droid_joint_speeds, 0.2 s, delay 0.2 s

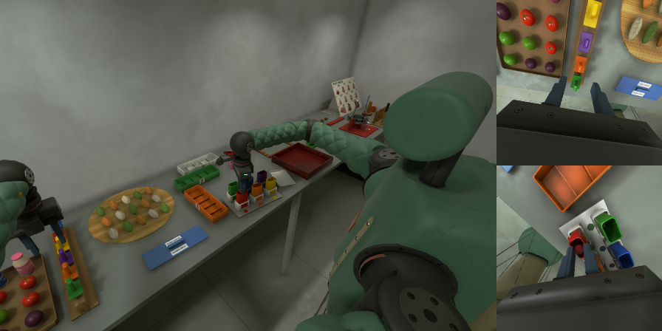R joints 73 53 -70 131 86 -101 33, 579 -188 918, 0 0 -100, 68 -73 0, 17. L joints 98 50 -92 88 -85 94 16, 869 353 1002, 0 0 -100, -37 -93 0, 46. Torso joints 573. Base. Camera 227 491 1515, 36 -76 -54, -90 -44 2

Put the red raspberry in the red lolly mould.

[0.00, 0.00, 0.00, 0.00, 0.00, 0.00, 0.00, 0.85, 0.00, 0.00, 0.00, 0.00, 0.00, 0.00, 0.00, 0.58, 0.000, 0.000, 0.000, 0.00]
